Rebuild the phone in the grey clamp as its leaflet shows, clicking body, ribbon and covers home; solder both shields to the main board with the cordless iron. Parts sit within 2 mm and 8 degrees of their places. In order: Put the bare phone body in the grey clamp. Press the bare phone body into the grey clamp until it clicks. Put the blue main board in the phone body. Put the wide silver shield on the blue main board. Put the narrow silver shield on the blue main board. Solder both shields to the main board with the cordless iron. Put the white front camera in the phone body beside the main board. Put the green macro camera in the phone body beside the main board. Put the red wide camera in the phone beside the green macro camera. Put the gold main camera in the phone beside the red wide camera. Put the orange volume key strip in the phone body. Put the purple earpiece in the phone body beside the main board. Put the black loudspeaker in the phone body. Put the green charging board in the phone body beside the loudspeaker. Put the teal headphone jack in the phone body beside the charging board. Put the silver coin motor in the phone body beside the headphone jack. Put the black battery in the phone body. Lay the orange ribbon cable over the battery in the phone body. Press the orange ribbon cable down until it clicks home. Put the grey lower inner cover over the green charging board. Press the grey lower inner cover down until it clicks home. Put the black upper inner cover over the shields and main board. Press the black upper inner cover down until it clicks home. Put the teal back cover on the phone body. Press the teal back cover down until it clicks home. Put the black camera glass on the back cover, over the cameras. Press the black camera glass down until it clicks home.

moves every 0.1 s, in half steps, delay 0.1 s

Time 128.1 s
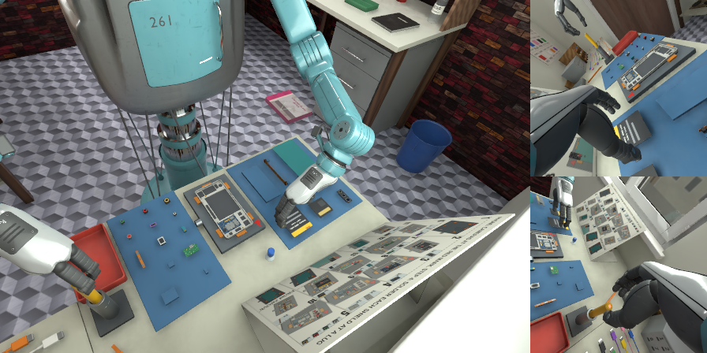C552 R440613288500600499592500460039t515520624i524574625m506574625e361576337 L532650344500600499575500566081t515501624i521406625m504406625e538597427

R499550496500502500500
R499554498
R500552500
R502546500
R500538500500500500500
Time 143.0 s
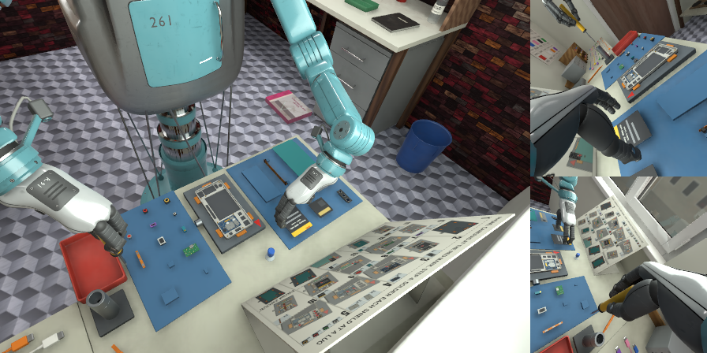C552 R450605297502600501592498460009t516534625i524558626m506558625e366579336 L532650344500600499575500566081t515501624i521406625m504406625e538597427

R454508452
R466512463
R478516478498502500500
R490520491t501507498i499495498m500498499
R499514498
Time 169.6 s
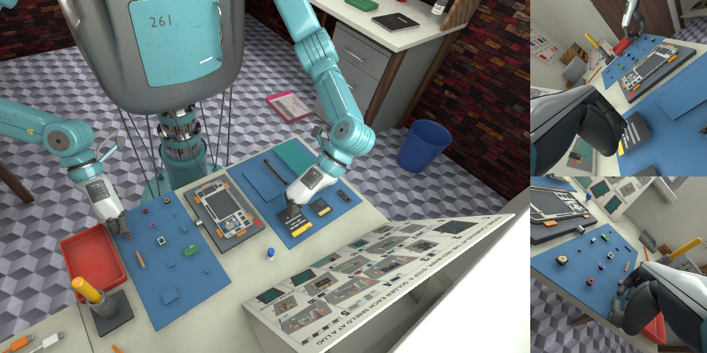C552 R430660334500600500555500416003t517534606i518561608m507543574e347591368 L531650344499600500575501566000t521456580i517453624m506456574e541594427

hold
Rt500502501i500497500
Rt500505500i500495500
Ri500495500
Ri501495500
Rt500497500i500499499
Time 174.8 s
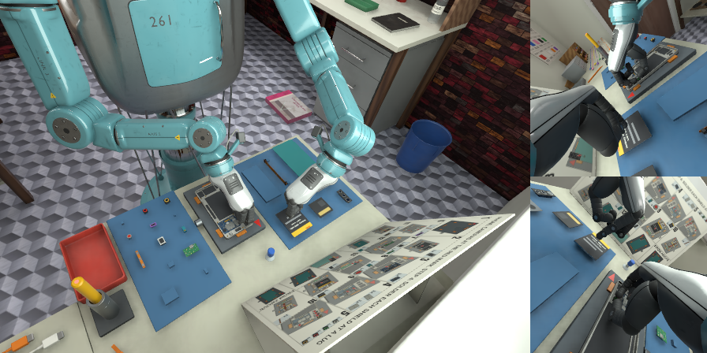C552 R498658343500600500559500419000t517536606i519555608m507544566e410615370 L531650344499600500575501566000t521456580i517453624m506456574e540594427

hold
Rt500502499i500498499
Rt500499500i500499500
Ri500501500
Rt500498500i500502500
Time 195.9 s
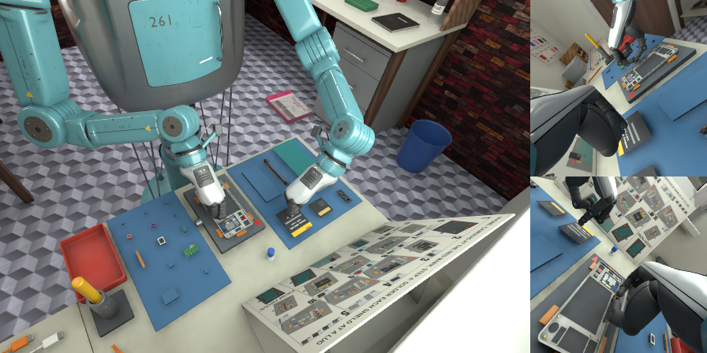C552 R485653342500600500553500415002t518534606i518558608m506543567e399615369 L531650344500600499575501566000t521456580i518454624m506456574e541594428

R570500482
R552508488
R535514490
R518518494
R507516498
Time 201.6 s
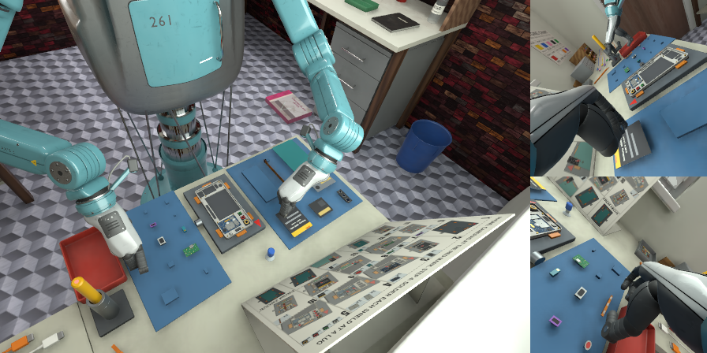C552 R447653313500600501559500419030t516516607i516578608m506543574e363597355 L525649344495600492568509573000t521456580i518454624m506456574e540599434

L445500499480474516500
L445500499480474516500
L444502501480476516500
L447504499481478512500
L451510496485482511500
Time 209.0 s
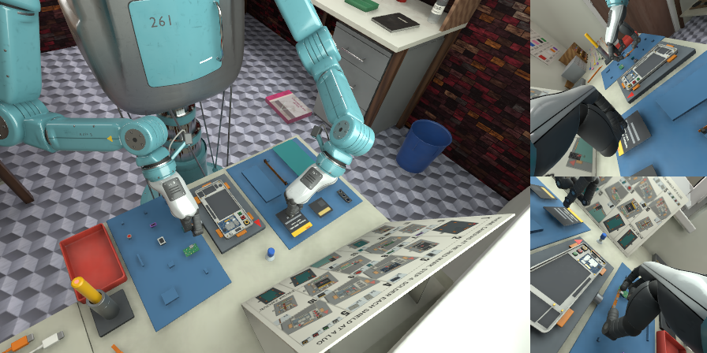C552 R471653336500600500559500419025t516519606i516574608m506544566e382611364 L531650344500600499575500566000t521456580i517453624m506456574e542594428

R545506542
R534514531
R519520517
R507518506
R500512502
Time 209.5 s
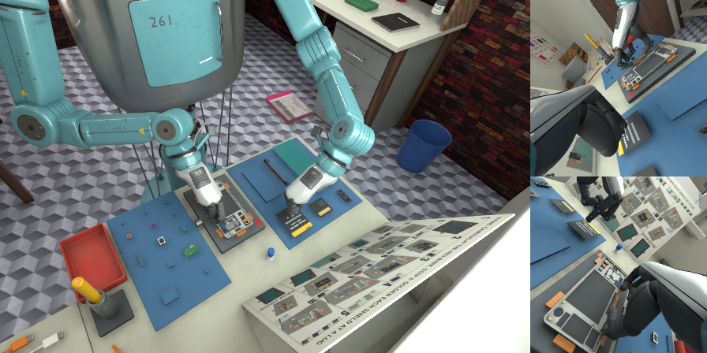C552 R481656344500600500559500419025t516519606i516574608m506544566e393615370 L531650344500600499575500566000t521456580i517453624m506456574e542594428

hold
hold
hold
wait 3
R500504500497502505500
R500506502491506510500
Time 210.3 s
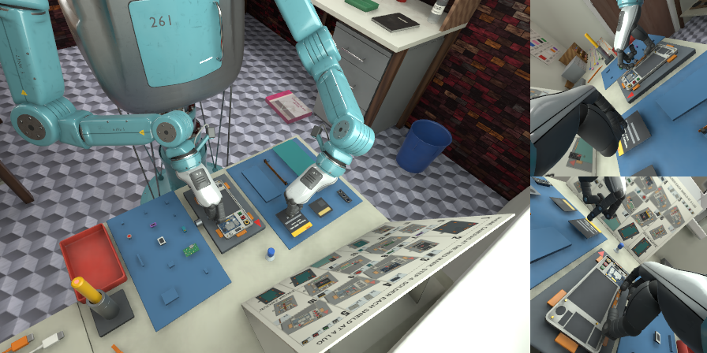C552 R481657344500600499559500419025t516519606i516574608m506544566e393615371 L531650344500600499575500566000t521456580i517453624m506456574e542594428

hold
hold
R500500500
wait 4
Rt500501500i500498500
Rt501500500i500499500
Rt500499500i500501500
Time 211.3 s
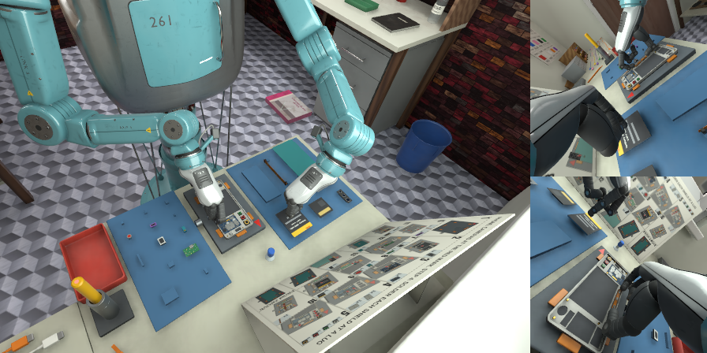C552 R481658344496600496557499418025t516519607i516574608m506544566e395616372 L531650344500600499575500566000t521456580i517453624m506456574e542594428

Rt499498500i500502500
Rt499497501i500503500
Rt500498500m500499503
Rt500499500m500499505
Rm500500506
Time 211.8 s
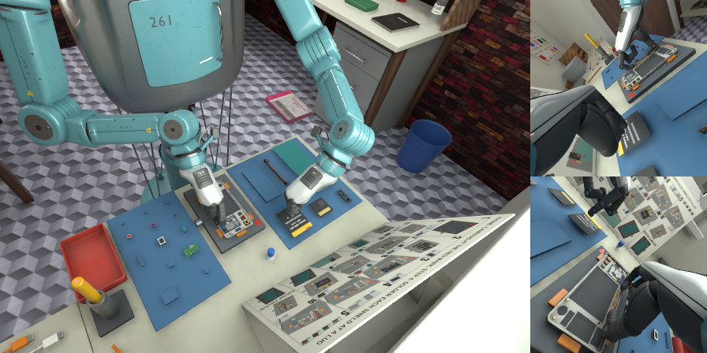C552 R481658344496600496557499418029t516516607i516577608m506544568e395616372 L531650344500600499575500566000t521456580i517453624m506456574e542594428

R496492499t500507500i500494500m500500505
R488478497t501512500i501488500e489496487
R466472488500502498500i501488500m500500502
R433480478503502497500t501508500i501488500
R411490470503504497500i501495500
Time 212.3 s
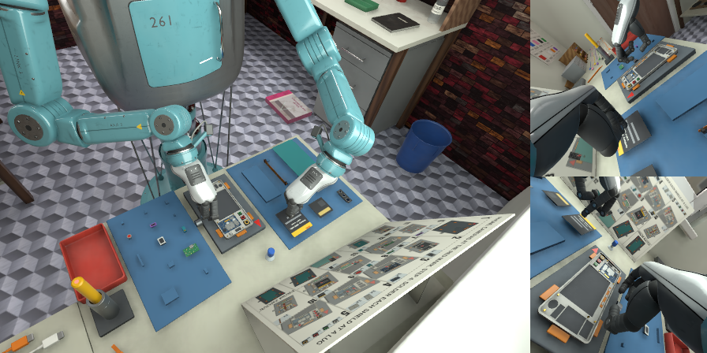C552 R475653343497600496556499417013t517527607i517566608m506544574e392615370 L531650344500600499575501566000t521456580i517453624m506456574e542594428

R403494468503504497500t501503500i501495500
R409496470503504497500t500505500
R422498473502504499500t500497499i501496499m500500499e421456485
R441502480502502499500t500499499i500499499m500500501e442462486
R460504486t500501500m500500501
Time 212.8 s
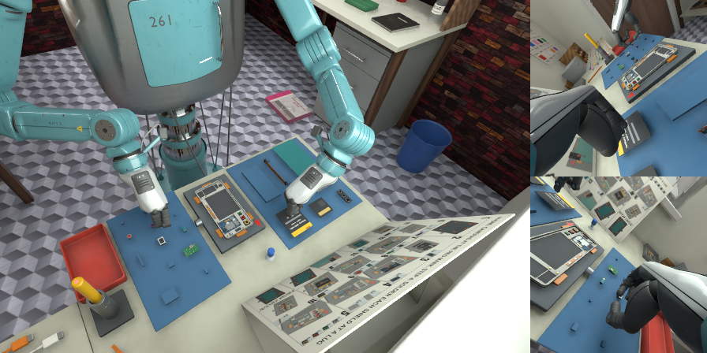C552 R452652335500600499553499415006t517531607i519559608m506544574e368606367 L531650344500600499575500566000t521456580i517453624m506456574e542594428

R475502492t501502499i500498499m500500499
Rt500501500i499500501m500500499
Rt500500499i500500501
Rt500503499i500498499m500500499
Rt500501500i500500499m500500501
Rt500502500i500501500
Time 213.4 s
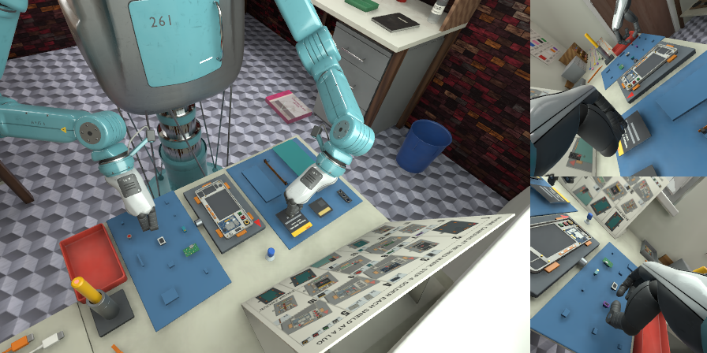C552 R448653334500600500553500415004t518532606i518559608m506544573e362602366 L531650344500600499575500566000t521456580i517453624m506456574e542594428

Rt500501501
hold
hold
R500514498
R500526498
R500530500502500500500
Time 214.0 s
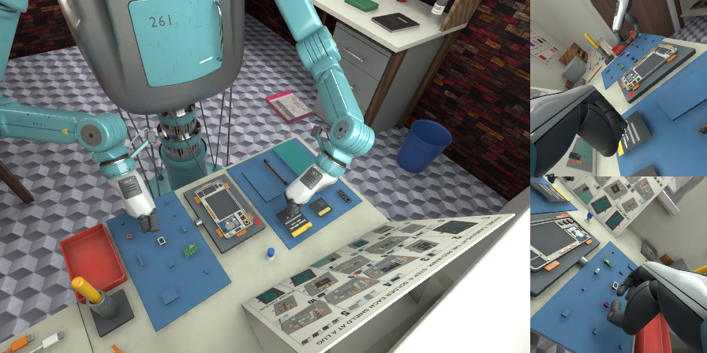C552 R448655334500600500553500415002t518534607i518559608m506544574e362602366 L531650344500600499575500566000t521456580i517453624m506456574e542594428

R502530500
R500524500
R500516500
R500508500
hold
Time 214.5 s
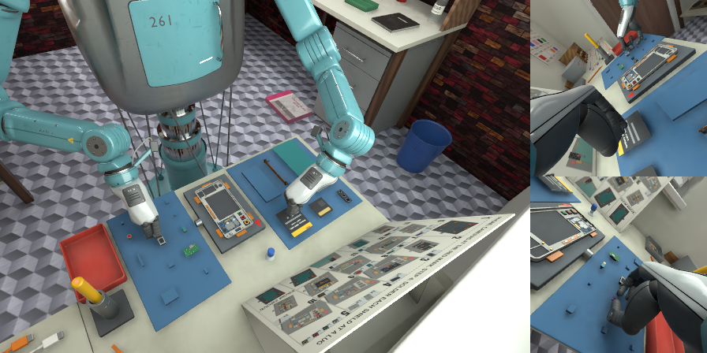C552 R448661334500600500553500415002t518534607i518559608m506544574e363604368 L531650344500600499575500566000t521456580i517453624m506456574e542594428

hold
Rt500503500i500497500
Rt500505500i500495500
hold
Ri501495500
Ri501495500
Rt500502500
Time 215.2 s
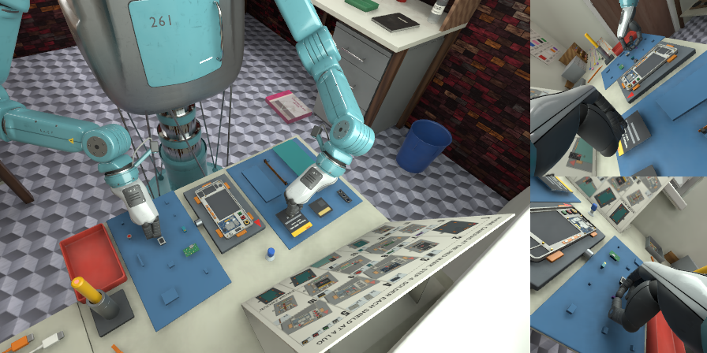C552 R448661334500600500553500415000t518539607i519555608m506544574e363604368 L531650344500600499575500566000t521456580i517453624m506456574e542594428

Rt500504500
Rt500500499i500499499
Rt500503498i500496498m500500498
R500496500m500500497
R500490500m500500497
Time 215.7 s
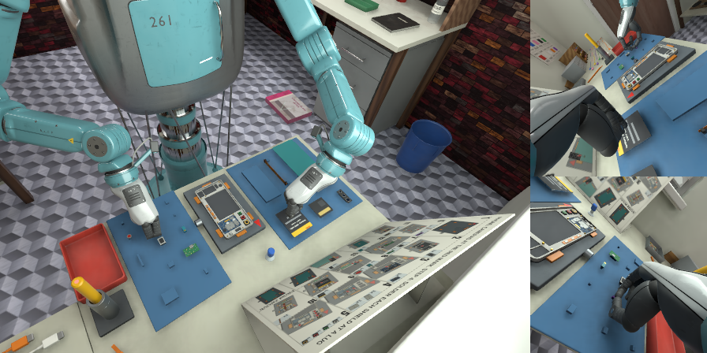C552 R448661334500600500553500415000t518540607i519552608m506544574e363604368 L531650344500600499575500566000t521456580i517453624m506456574e542594428

R500484500m500500497
R500482500m500500497
R500482500m500500497
R500484498m500500497
R499490498m500500497
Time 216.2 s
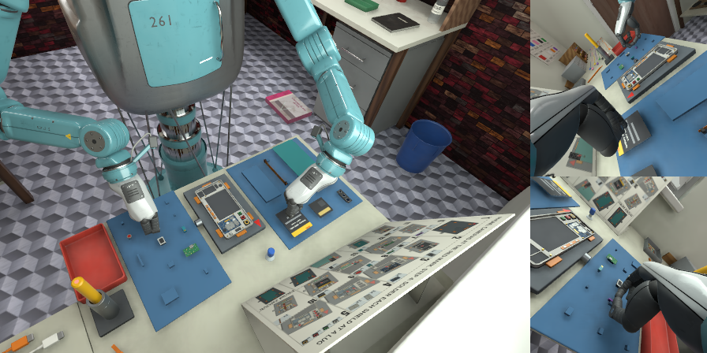C552 R448657334500600500553500415000t518540606i519551608m507544569e363603367 L531650344500600499575500566000t521456580i517453624m506456574e542594428

hold
hold
hold
R502500500500486500500t500502499i500499499m500500501
R502500500502470499500t500497499i499505499m500500502
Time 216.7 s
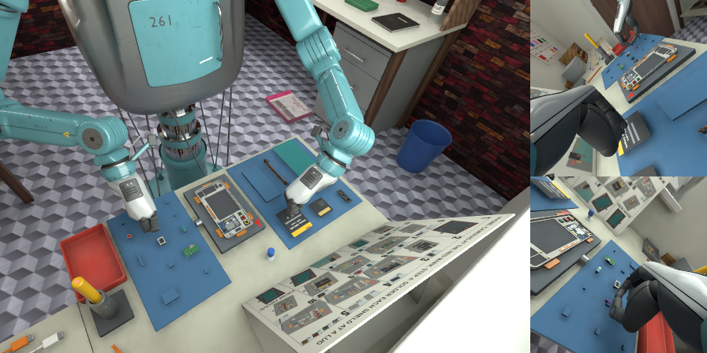C552 R448655334500600500554500416000t518540606i519551608m507544566e362603367 L531650344500600499575500566000t521456580i517453624m506456574e542594428

R502500499504464499500t500492500i499511500m500500505
R503500497504462499500t500490501i498512500m500500504
R502502499504462499500t500492502
R502502499504464499500t500496500m499500502
R502502499504464499500m499500502
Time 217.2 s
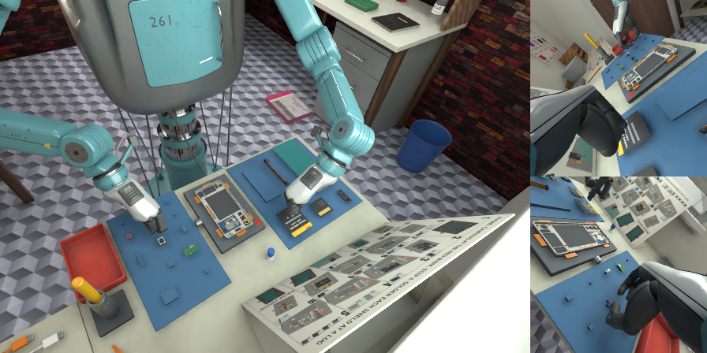C552 R449656333500600503579502439008t517530607i518563608m507544571e358595357 L531650344500600499575500566000t521456580i517453624m506456574e542594428

R502502499504464499500m500500502
R502502499504464499500m500500502
R500502500504464499500
R500502498504464499500
R500502498504462499500m500500501
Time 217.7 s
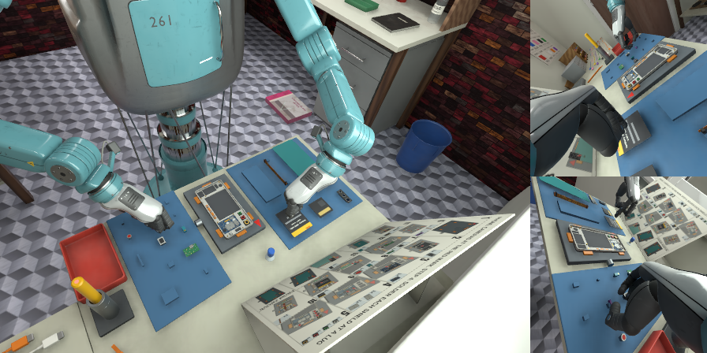C552 R449656333499600506595503469009t517530606i518564608m506543574e358587348 L531650344500600499575500566000t521456580i517453624m506456574e542594428

R500502498504462499500
R500504500502464499500
R500504500504464499500
R500502498504464499500
R502502499504464499500
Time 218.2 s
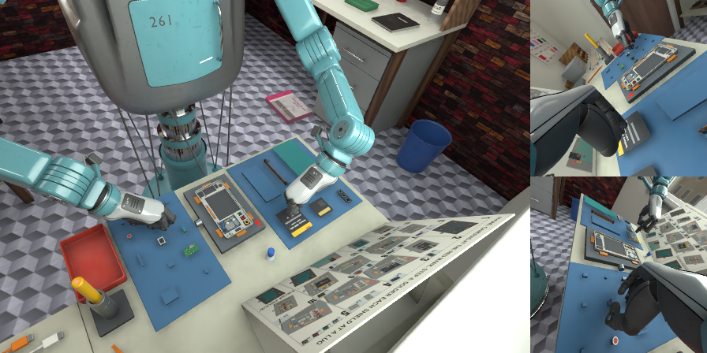C552 R449657333497600509600503502009t517530606i518564608m506543574e362582341 L531650344500600499575500566000t521456580i517453624m506456574e542594428

R502504500504462499500
R502504500502462499500
R500502500502464499500
R500502500504464501500
R500504500504464501500
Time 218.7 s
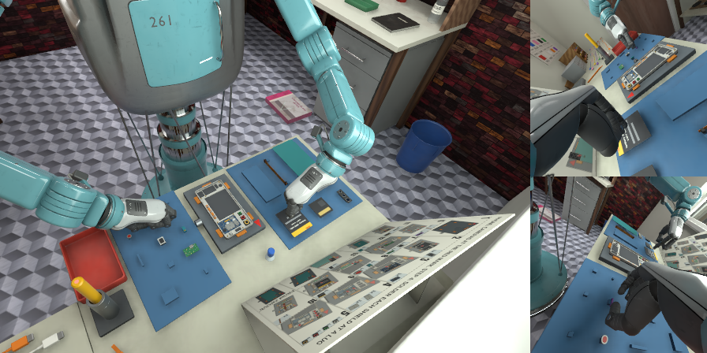C552 R450658333495599511593501536009t517530606i518564608m506543574e367583338 L531650344500600499575500566000t521456580i517453624m506456574e542594428

R502506500502468499500e530506489
R500510500502476499500
R500512500502486500500
R500514500
R500512500
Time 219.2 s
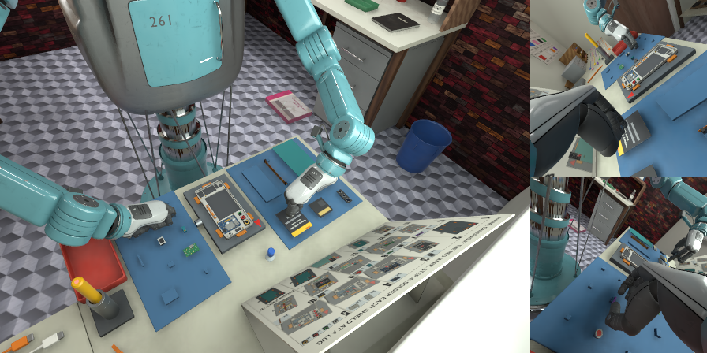C552 R450660333493599512583500556009t517530606i518564608m506543574e374585336 L531650344500600499575500566000t521456580i517453624m506456574e542594428

R500510500
hold
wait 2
Rt500503500i500497500
Rt500505500i501495500
hold
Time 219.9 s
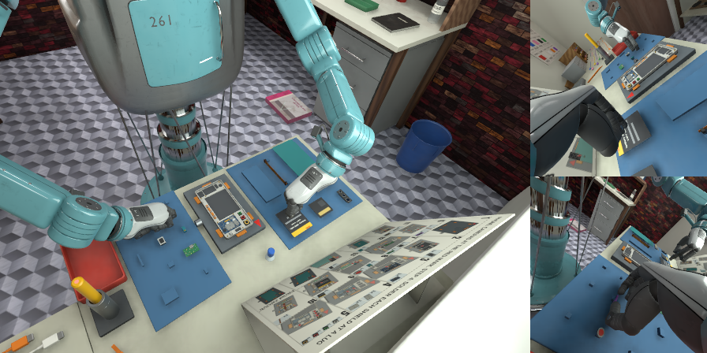C552 R450662333492599512583500555007t517531606i518563608m506543574e375586336 L531650344500600499575500566000t521456580i517453624m506456574e542594428

Ri501495500
Ri500495500
Rt500498499i500499499
Rt500499499i500499499m500500498
Rt501501499i501497499m500500497
R500500500i500497499m500500497
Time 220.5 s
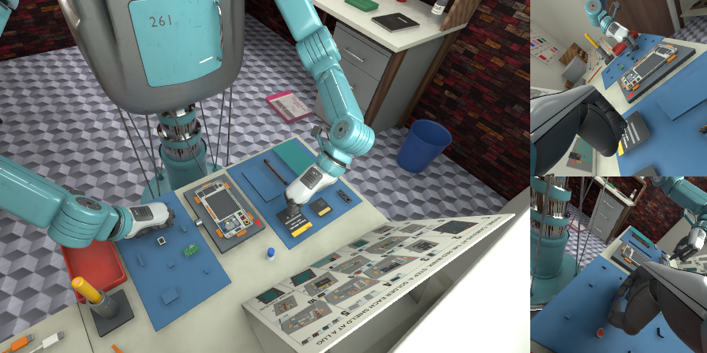C552 R450662333492599512583500555003t517533606i518558608m506543574e375586336 L531650344500600499575500566000t521456580i517453624m506456574e542594428

R500490500t500502500m500500497
R500482500m500500497
R500476500t500502499
R500478500
R500488500
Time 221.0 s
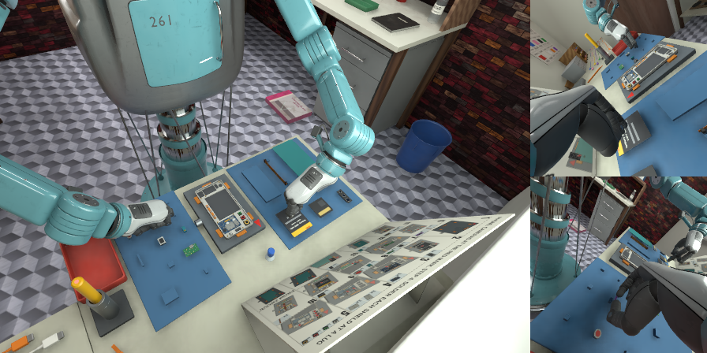C552 R450659333492599511583500555002t518533606i518557608m506543569e374585335 L531650344500600499575500566000t521456580i517453624m506456574e542594428

hold
hold
R504500501487500493500
R509500504475500484500
R511500505470500478500
